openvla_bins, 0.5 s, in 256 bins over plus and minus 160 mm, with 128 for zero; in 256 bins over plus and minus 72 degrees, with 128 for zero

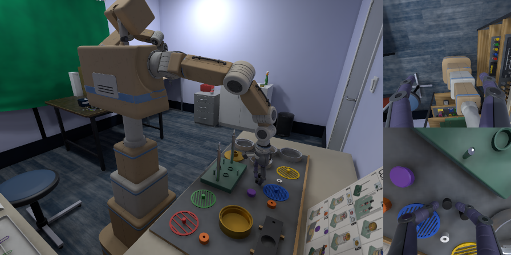R 304 234 878, 0 92 39, 0 -39 92, 32, tips 0 -25 146, 0 24 147. L -204 -320 1386, 0 92 38, 81 23 -55, 126, tips 0 75 146, 0 -74 147. Base. Camera 590, 0 -92 -38

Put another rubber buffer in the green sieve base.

128 128 128 128 128 128 42 128 132 128 128 124 128 128 128 128 128 128 128 255 128 128 128 128 128 128 128 128 128
